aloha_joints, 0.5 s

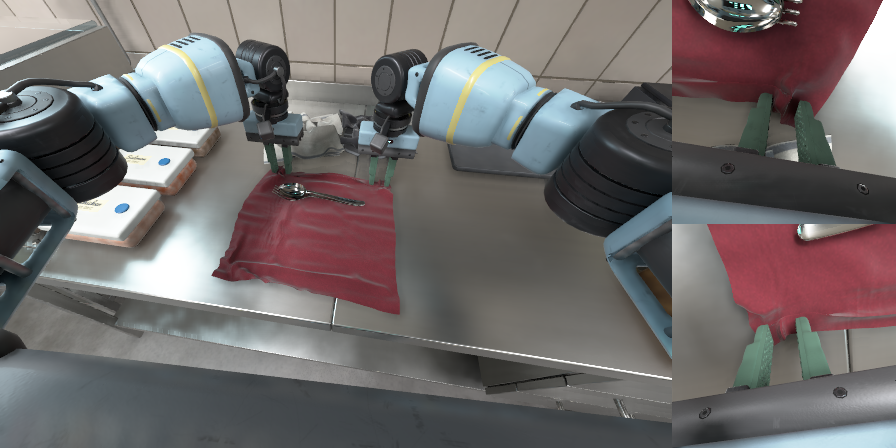R joints 121 5 -96 50 99 -89 48, 624 -51 14, -8 2 -100, 6 100 1, 23. L joints 120 19 -94 54 -84 92 -149, 643 181 14, -9 0 -100, 7 100 -1, 23. Torso joints 379. Base. Head 6 53. Camera 198 7 393, 60 6 -79, 10 -100 0
[2.097, 0.332, -1.648, 0.944, -1.462, 1.601, -2.601, 0.21, 2.110, 0.084, -1.679, 0.875, 1.730, -1.556, 0.840, 0.21, 0.379, 0.000, 0.000, 0.000, 0.098, 0.918]

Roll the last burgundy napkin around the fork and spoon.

[2.095, 0.329, -1.650, 0.947, -1.466, 1.595, -2.595, 0.12, 2.114, 0.073, -1.699, 0.860, 1.750, -1.551, 0.833, 0.12, 0.379, 0.000, 0.000, 0.000, 0.096, 0.918]
